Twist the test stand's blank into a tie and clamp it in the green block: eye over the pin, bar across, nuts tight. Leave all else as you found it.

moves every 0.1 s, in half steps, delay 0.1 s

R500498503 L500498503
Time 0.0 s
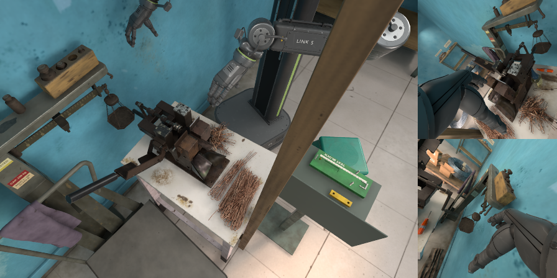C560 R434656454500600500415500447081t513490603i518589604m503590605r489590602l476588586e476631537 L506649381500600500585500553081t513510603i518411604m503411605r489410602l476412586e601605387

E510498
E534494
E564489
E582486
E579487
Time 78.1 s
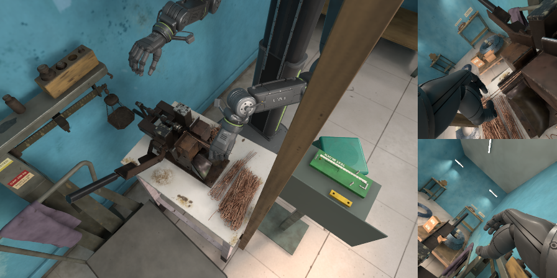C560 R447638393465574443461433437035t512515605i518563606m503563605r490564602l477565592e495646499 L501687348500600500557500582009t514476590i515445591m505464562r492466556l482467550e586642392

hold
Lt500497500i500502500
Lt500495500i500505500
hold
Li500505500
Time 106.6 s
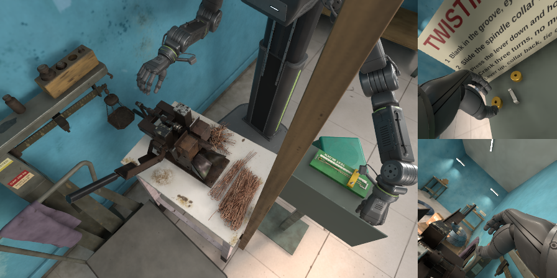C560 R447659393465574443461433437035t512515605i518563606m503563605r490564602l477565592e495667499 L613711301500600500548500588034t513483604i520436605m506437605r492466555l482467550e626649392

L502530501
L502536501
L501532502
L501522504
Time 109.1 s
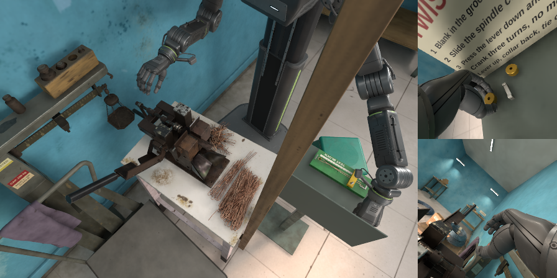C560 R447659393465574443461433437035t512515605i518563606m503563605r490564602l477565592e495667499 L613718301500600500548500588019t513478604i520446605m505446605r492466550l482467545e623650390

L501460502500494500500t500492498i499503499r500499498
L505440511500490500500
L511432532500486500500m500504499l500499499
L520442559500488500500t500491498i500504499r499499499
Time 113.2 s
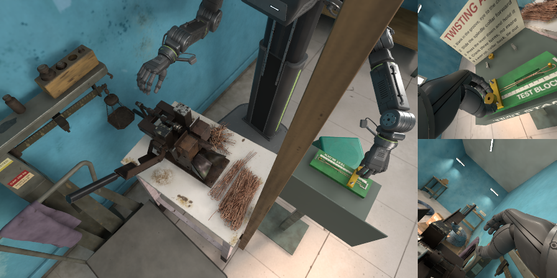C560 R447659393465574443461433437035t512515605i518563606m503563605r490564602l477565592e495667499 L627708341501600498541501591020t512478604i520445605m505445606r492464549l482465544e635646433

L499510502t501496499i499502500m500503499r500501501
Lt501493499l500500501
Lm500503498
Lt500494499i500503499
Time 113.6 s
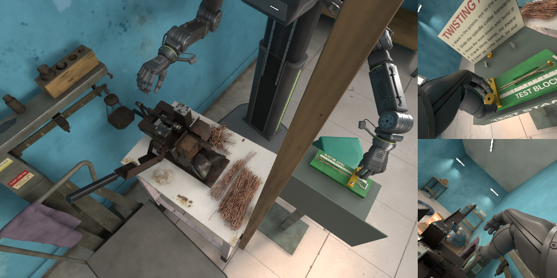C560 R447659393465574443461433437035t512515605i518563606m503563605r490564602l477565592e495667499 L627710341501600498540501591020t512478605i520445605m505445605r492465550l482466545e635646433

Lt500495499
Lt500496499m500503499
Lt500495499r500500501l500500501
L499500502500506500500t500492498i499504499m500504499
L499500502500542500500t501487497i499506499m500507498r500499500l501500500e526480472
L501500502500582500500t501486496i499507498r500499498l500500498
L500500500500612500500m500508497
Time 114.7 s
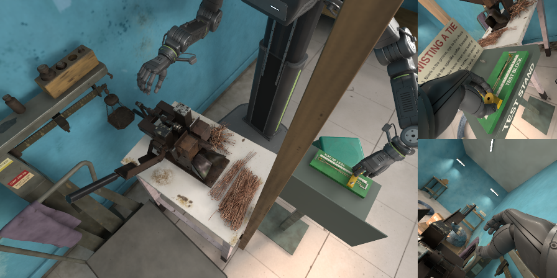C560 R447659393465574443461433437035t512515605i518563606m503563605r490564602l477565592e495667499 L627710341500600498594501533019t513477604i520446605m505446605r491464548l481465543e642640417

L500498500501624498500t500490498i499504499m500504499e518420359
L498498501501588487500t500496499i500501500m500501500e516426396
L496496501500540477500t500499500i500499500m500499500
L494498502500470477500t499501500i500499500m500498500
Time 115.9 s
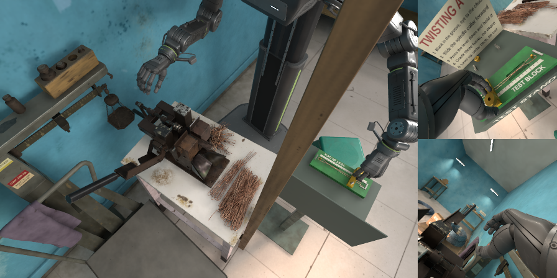C560 R447659393465574443461433437035t512515605i518563606m503563605r490564602l477565592e495667499 L627710341505599511545488588033t513484605i520438605m505438605r491466552l481467547e642640425

L502498499498352499500e398592559
L502500501498352499500t500499500e411574530
L503500503499352496500r500500502l501500501e440548500
L502500501499352496500e455538473
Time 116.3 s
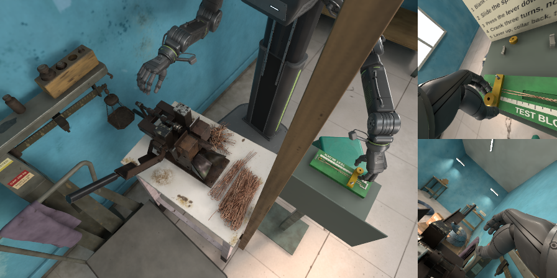C560 R447659393465574443461433437035t512515605i518563606m503563605r490564602l477565592e495667499 L627710341495599511465488593033t513484605i520438605m505438605r491466554l482467549e628652432

L502498499497356497500t500497500i500503500m500503500r500501502l501500501e476524450
L500494494496384499500t500494500i500505500m500505500e561460417
L501494496498416499500i500505500e639374369
L505498505501440498500t500495500i500505500m500505500e650338348
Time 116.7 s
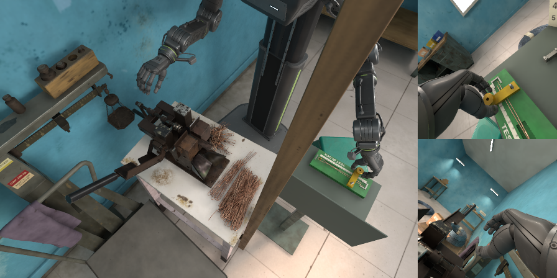C560 R447659393465574443461433437035t512515605i518563606m503563605r490564602l477565592e495667499 L626710340489599504416489552026t513480605i520442605m505441605r491466555l482467550e627654426

L507502512503448497500t500498499i500501499m500502499e603350350
L506502513504450499500t500493498i500502499m500504498r500500499l500500499e551386372
L502498508504452499500t501485495i499505498m500506497r500500497l500500498e521414393
L502498506502462499500t501482494i499507498m500508497e506442422
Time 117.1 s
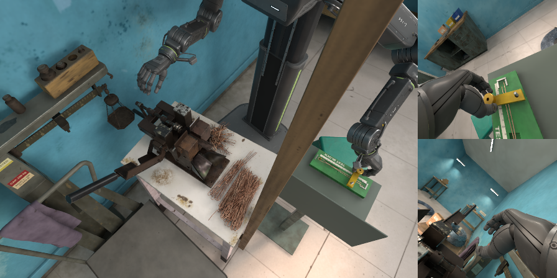C560 R447659393465574443461433437035t512515605i518563606m503563605r490564602l477565592e495667499 L627710340489599501403489522020t513476604i520445604m505443605r491467554l482467549e648627398

Ll501500498
L503498503500522500500i499508498m500509497r500500498l501500498
L502498501500574500500r500500498e520464511
L501498502500618500500r500500498l500500498e528474550
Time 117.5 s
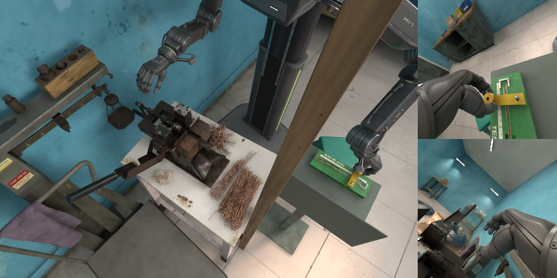C560 R447659393465574443461433437035t512515605i518563606m503563605r490564602l477565592e495667499 L627711340489599502404489526019t514476604i520446604m505444604r492467552l482467546e649621393

L499498502500640500500t499482494r500500498l500500498e528494588
L499498502500646500500e523508608
L499498502498648499500r500499498l500499498e517504595
L501498502496640499500e511498574
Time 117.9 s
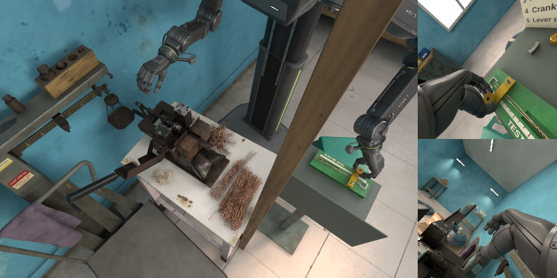C560 R447659393465574443461433437035t512515605i518563606m503563605r490564602l477565592e495667499 L627711340494599511452488587019t514476604i520446604m505444604r492467550l482466544e653620407

L501498502496630499500e507498550
L501498502496620499500e502500531
L500498500496612499500t498483495m500507498r500499499l500499499e501500510
L502496499496606499500e500498492
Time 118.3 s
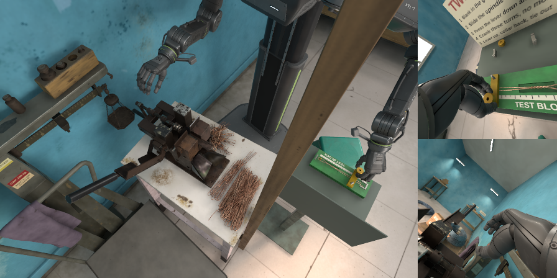C560 R447659393465574443461433437035t512515605i518563606m503563605r490564602l477565592e495667499 L627711341502599512521488597019t514476604i520446605m505444605r492466548l482465543e654620413

L501498498498604501500e492518492
L501498498498612501500e477552500
L498498499497622503500r500499499
L496498501497634503500
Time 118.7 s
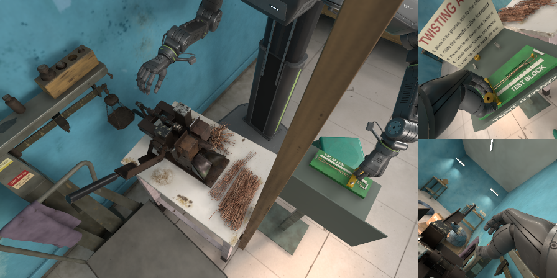C560 R447659393465574443461433437035t512515605i518563606m503563605r490564602l477565592e495667499 L627711341509599508573488567019t514476604i520446605m506444605r492465548l482465543e651625412

L498498501497642503500
L498498499499646502500
L498498499501642502500t498486495i499506498m499506498
L498496499501608502500t499495499i500502500m500502500
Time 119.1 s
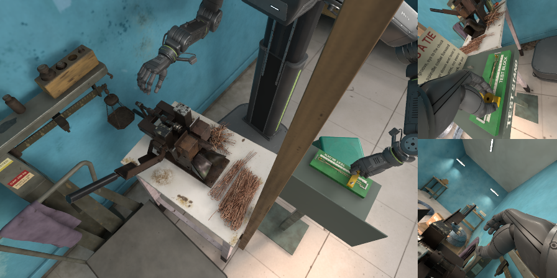C560 R447659393465574443461433437035t512515605i518563606m503563605r490564602l477565592e495667499 L627711341511599499599489493019t514476604i520446604m505444605r492464547l482465543e648628400

L498496499500564500500t499500500i500499500m500499500
Lt500501500i500499500m500498500
Lt499501500i500498500m500498500
Lt499501500i500498500m500497500
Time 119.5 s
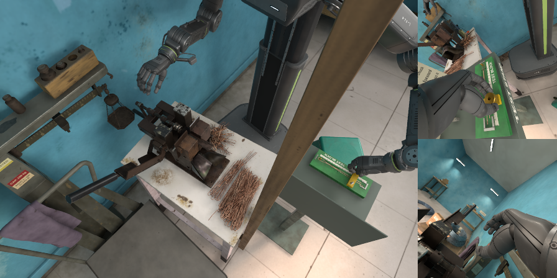C560 R447659393465574443461433437035t512515605i518563606m503563605r490564602l477565592e495667499 L627710341510599497594490467024t515479605i520444605m505442605r492464547l482465543e646627395

Lt499504500i500495500m500495500r500500501l500500501
Lt498505499m500497500r500500503l500501503
Lt498504499m500498500r500501503
L499498502500480500500t498502500i500498500r500502505l500501503
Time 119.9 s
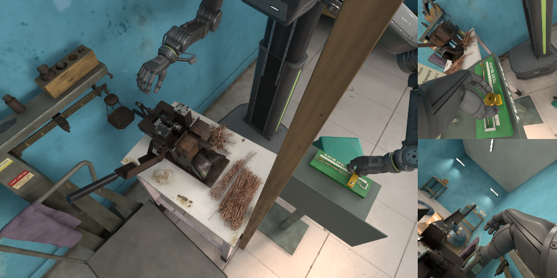C560 R447659393465574443461433437035t512515605i518563606m503563605r490564602l477565592e495667499 L627710340510599496594489466032t514484604i520439605m505439605r492465549l481466545e646627395

L498498501500436500500t499500500r500501504
L500498500500392500500l501502503
L502496499498366501500r500500502e511522603
L502496501498356501500r500500502l501501502e498538616
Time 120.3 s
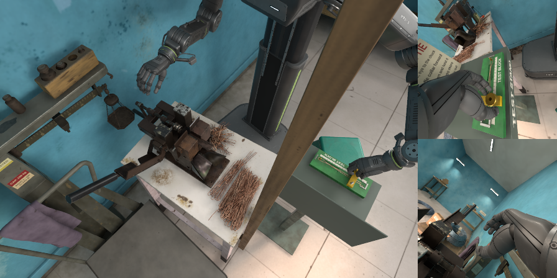C560 R447659393465574443461433437035t512515605i518563606m503563605r490564602l477565592e495667499 L626710340511599502598489513033t513484604i520438605m505438605r492466554l482467548e648629404

L502496501498354501500e486544618
L502496499498352501500r500500501l500500501e466558613
L502496499496352501500l500500501e447568603
L501496498496352501500
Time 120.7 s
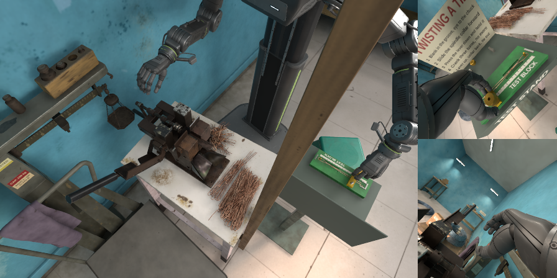C560 R447659393465574443461433437035t512515605i518563606m503563605r490564602l477565592e495667499 L627710341506599510556488582033t513484604i520438605m505438605r492466555l482468549e644637423

L502498499496354501500
L502498499498352501500e402586545
L502500501499352498500e429560515
L502500501499352498500e451542486
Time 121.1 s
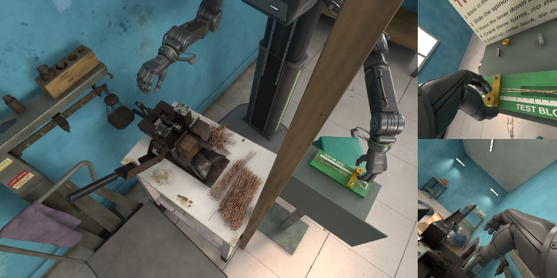C560 R447659393465574443461433437035t512515605i518563606m503563605r490564602l477565592e495667499 L627710341496599512477488596033t513484604i520438605m505438605r492466555l482468550e630651432

L502500501499352496500e455538464
L502498499497368497500t500496500i500504500m500505500e482520449
L500492494497402497500e560460424
L499494498498434499500t500496500m500505500e637380385
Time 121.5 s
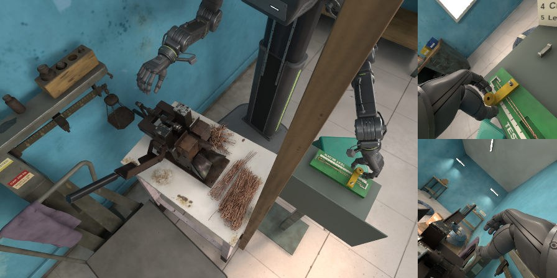C560 R447659393465574443461433437035t512515605i518563606m503563605r490564602l477565592e495667499 L627710340490599505417489554028t513481604i520441605m505442605r492466555l482468550e627654425

L503500505501454498500t500497500i500504500m500505500e638358374
L506504513504462499500t500497500m500499500e598370378
L503502512504464499500t500497501i500504501m500499500e551402395
L500498506502464499500t500499500i500499500m500502499e527422408
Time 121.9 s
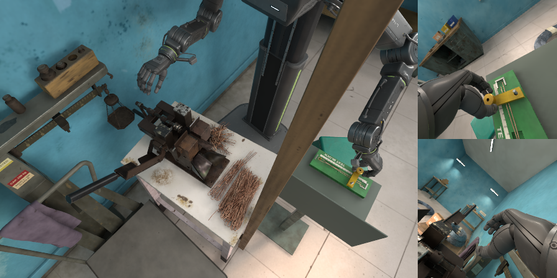C560 R447659393465574443461433437035t512515605i518563606m503563605r490564602l477565592e495667499 L627711340490599502407490535023t513479604i520444605m505443605r492466555l482468550e644637410

L499496504502464499500t500491498i499502499m500507498r500500499l500499499e513436418
L501498504502468499500t501488496i499505498m499509497r500500497l501500498e505450432
L503498503502476501500e500468452
L501498504500496500500t501488497i499506499m499509498l501500498
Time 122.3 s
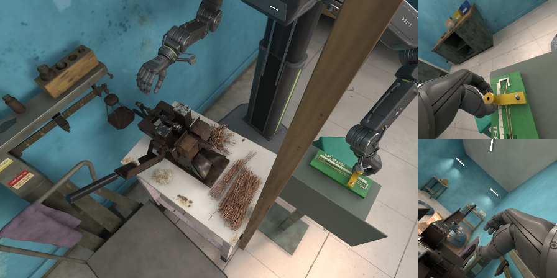C560 R447659393465574443461433437035t512515605i518563606m503563605r490564602l477565592e495667499 L627711340490599501402490514020t513477604i520445605m505444605r492466553l483467548e648624394

L501498502500544500500r500500498l500500498
L500498500500592500500t501487497r500500498l500500498e526464526
L498498501501628502500t500486496m500508497r500500498l500500498e529484569
L498498501501642502500t499485495i500506498r500500498l500500498e527502600
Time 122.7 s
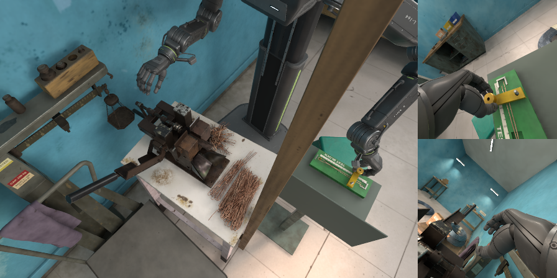C560 R447659393465574443461433437035t512515605i518563606m503563605r490564602l477565592e495667499 L627711340490599506414489550019t514477604i519446605m505445606r492466551l483467546e651619396

L498498501498646501500t499484495r500500498e520508606
L498498501498646499500t499485495r500500498l500499499e517496585
L498498501496636499500r500499498l500499499e510496561
L499498502498626501500e505498540
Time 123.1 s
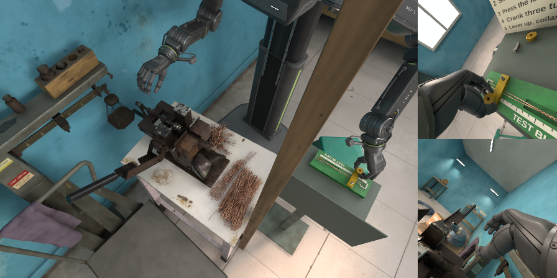C560 R447659393465574443461433437035t512515605i518563606m503563605r490564602l477565592e495667499 L627711341498599512478488597019t514477604i520446605m504445605r492466548l482466544e654620411

L498498501496616501500e502500522
L498498501496608501500e501498502
L500498500496602501500m501509496r499499499l500499499e499502490
L499496498498606499500e487532497
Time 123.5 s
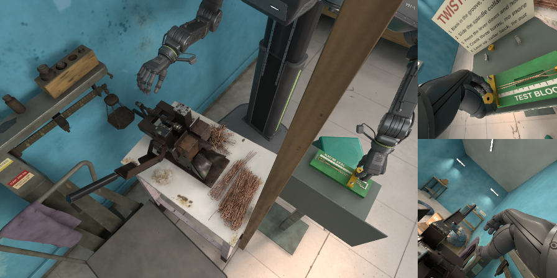C560 R447659393465574443461433437035t512515605i518563606m503563605r490564602l477565592e495667499 L627711341505599511541488591019t513477604i520446605m505445605r492465548l482466543e654619413

L498496499498614501500t499484495e473558499
L496498501499626502500i498507498
L495498503499636504500m499509497r500499500
L497498503499644502500
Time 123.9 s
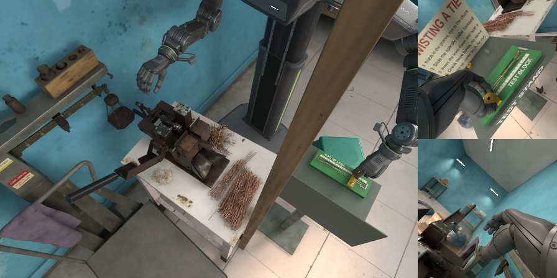C560 R447659393465574443461433437035t512515605i518563606m503563605r490564602l477565592e495667499 L627711341510599505589489545019t514477604i520446605m506445605r491464547l482465543e650627410

L496496501501646502500
L496496501501630502500t499490497i499504499m500506498
L498496501502590499500t500498500i500501500m500501500
L498496501502530499500t500501500i500499500m500499500
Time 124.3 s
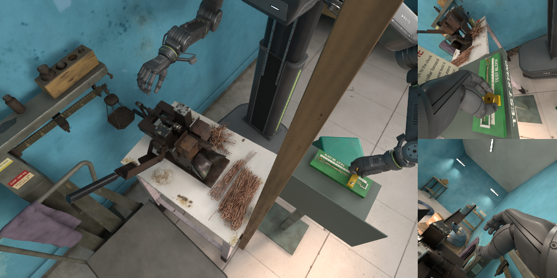C560 R447659393465574443461433437035t512515605i518563606m503563605r490564602l477565592e495667499 L627711341510599497597490479020t515478604i520445605m505446605r491464547l482465543e647628399

L498496501502458499500t499501500i500498500m500498500e509500525
L500496500502402499500t498501500i500498500m500497500
L500496500500368500500t498501500i500497500m500496500e515516595
L502496501500356500500t499503500i500496500m500495500r500500501l500500501e498538616
